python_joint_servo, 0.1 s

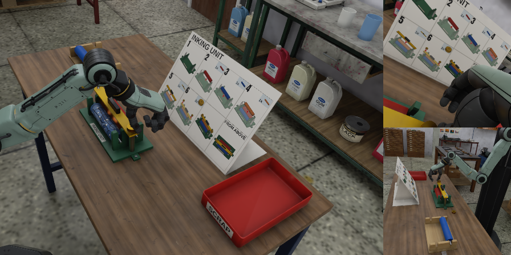R joints 64 13 114 4 -91 -5, 347 -474 117, 0 0 -100, 54 -84 0, 27, tips 16 35 148, 31 81 150, 8 82 149, -14 48 80. Torso joints 704. Camera -377 -648 776, 75 4 -66, 16 -98 12
arm.servo_j([1.118, 0.226, 1.996, 0.069, -1.582, -0.096])
arm.gripper.move(0.027)
arm.move_thumb(0.016, 0.035, 0.148)
arm.move_index(0.031, 0.081, 0.150)
arm.move_middle(0.008, 0.082, 0.149)
arm.move_ring(-0.014, 0.048, 0.080)
torso.move(0.704)

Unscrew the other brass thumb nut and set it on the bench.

arm.servo_j([1.088, 0.229, 1.985, 0.050, -1.572, -0.072])
arm.gripper.move(0.026)
arm.move_thumb(0.019, 0.037, 0.147)
arm.move_middle(0.008, 0.081, 0.150)
arm.move_ring(-0.014, 0.048, 0.079)
